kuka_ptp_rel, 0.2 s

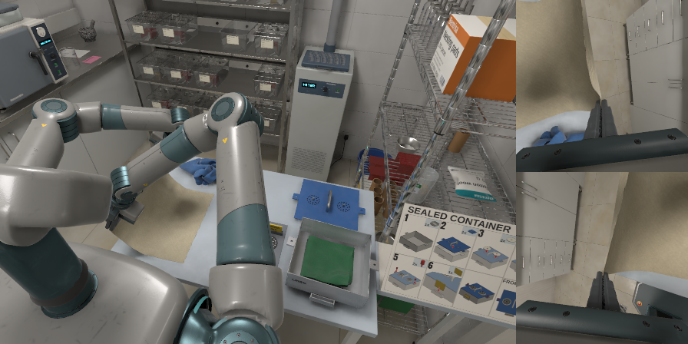R joints 112 -15 -114 108 -99 30 130, 371 301 158, -1 50 -87, 2 -87 -50, 2. L joints 98 29 -110 86 81 -100 56, 673 305 157, -1 50 -87, -1 87 50, 2. Torso joints 763. Base. Camera -52 -285 912, 71 19 -68, 27 -96 2

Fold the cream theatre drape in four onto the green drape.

R: PTP_REL {A1 -0.11, A2 0.16, A3 -0.16, A4 -0.07, A5 0.04, A6 -0.10, A7 -0.28}
R: GRIP(2.9)
L: PTP_REL {A1 -0.06, A2 -0.13, A3 0.00, A4 -0.36, A5 -0.05, A6 0.06, A7 -0.21}
L: GRIP(3.1)
